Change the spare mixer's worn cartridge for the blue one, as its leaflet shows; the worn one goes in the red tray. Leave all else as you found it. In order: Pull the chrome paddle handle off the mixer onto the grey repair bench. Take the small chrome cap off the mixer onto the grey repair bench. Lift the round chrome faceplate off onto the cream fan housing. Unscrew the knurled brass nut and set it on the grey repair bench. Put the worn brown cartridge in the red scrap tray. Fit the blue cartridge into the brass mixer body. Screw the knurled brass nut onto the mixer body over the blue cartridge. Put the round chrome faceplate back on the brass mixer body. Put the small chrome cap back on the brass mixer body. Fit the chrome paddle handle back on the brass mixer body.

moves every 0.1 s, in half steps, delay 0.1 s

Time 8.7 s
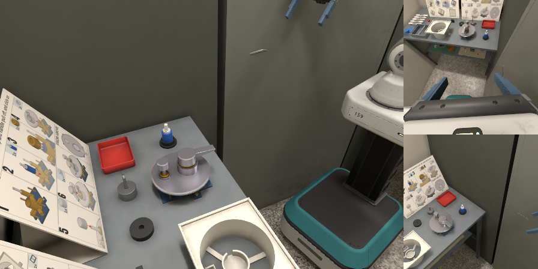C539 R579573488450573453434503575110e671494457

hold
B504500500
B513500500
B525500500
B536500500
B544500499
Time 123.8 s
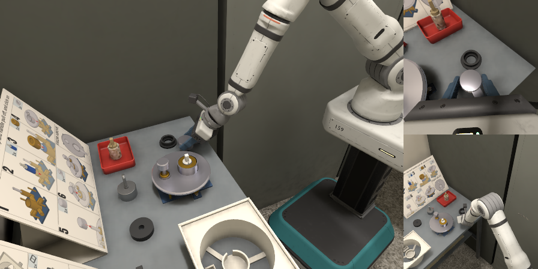C539 R480653433435575513518499598050e564528434

R501434497
R501402488501498502500
R503394477500494500500
R504398454500490500500
R505408432500488500500
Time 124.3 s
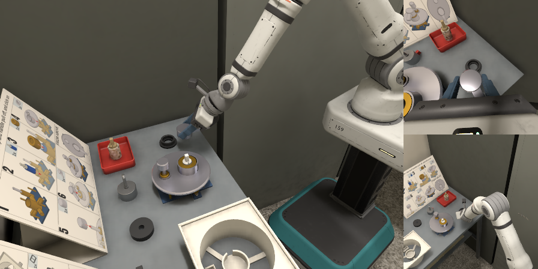C539 R480634430434574511516499599050e577516435

R507428409500488500500
R506448396500490500500
R509468388500490500500
R509486388500490500500
R508506405500490500500
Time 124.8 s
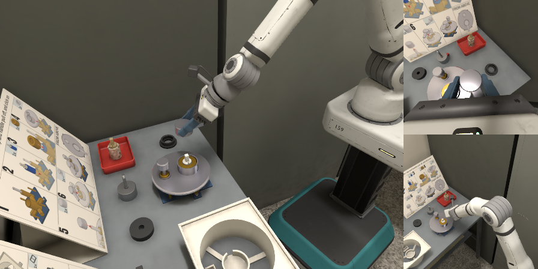C539 R483619405433574505507499600050e585512426

R506522430
R503528463500496500500
R502524486
R500514500
hold
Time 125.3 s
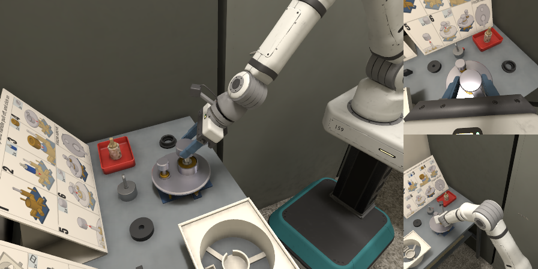C539 R484625393433574502502499600050e582515421

hold
hold
R503502501
R504506500500498500500
R504516500
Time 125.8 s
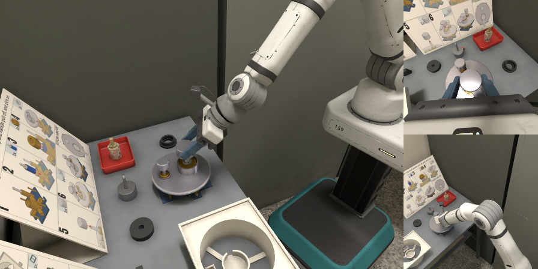C539 R484626393433574502502499600050e582515421

R502524499
R500520500
hold
hold
hold
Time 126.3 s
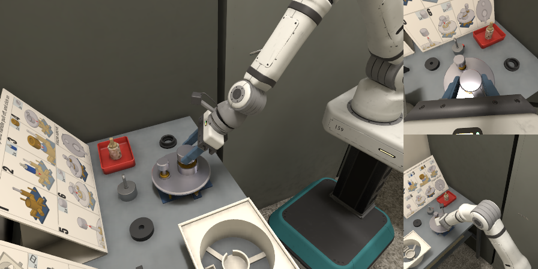C539 R484629393433574502501499600050e580517420

hold
R500512500
R500524500
R500528500
R500522500
hold
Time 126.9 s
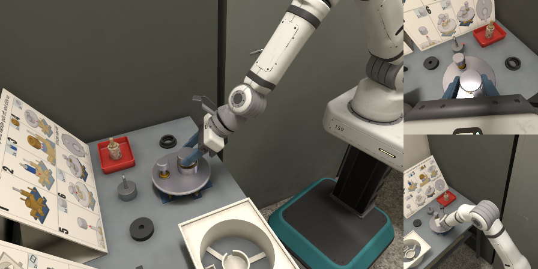C539 R484631393432574501502499600050e579519419

R500522500
hold
hold
R499510503
R499498503
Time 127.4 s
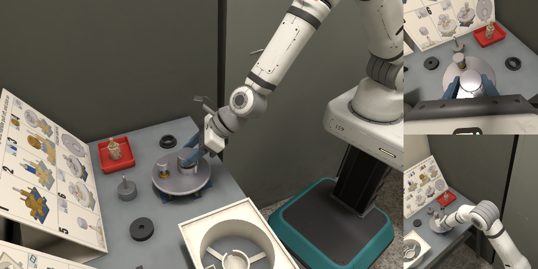C539 R484632393432573501501500600050e579518419

R499496503
hold
hold
R498496501500500500522
hold
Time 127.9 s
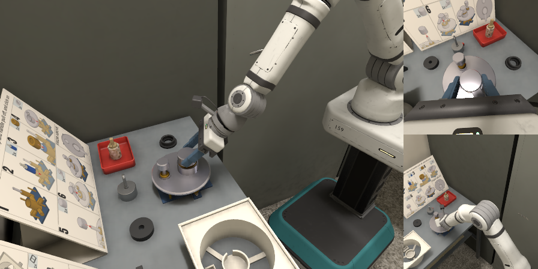C539 R484632393433574501502500600051e579518419

hold
hold
hold
hold
R504498500
R515480500
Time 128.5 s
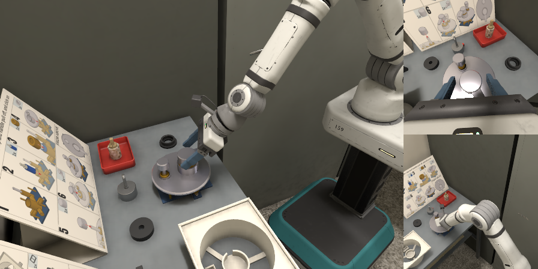C539 R484631393433574501502500600072e579518419

R530458499
R548434498
R561422499
R565414497
R565414499
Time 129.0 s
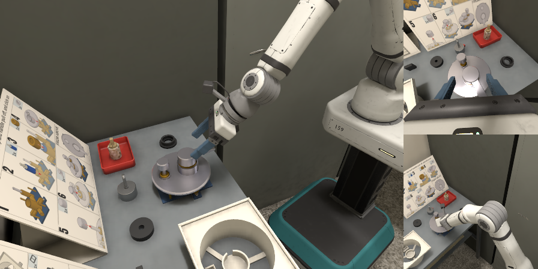C539 R496615393433574501501500600072e594507424

R558420498
R549434498
R530460499
hold
hold
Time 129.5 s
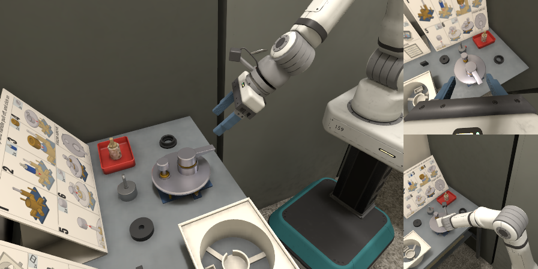C539 R506602393433574501501500600072e608500429

hold
hold
hold
hold
hold
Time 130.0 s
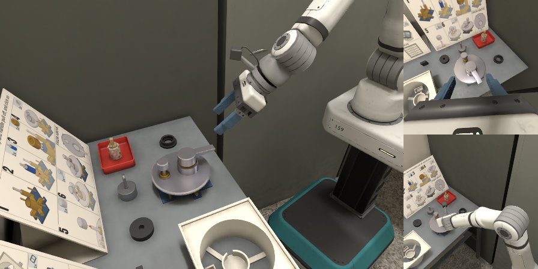C539 R506602393433574501501500600072e607500429

hold
hold
hold
hold
hold
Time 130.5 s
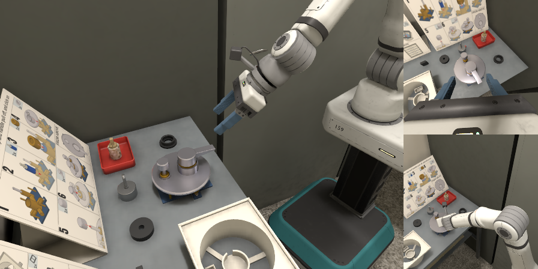C539 R506602393433574501501500600072e607500429

done
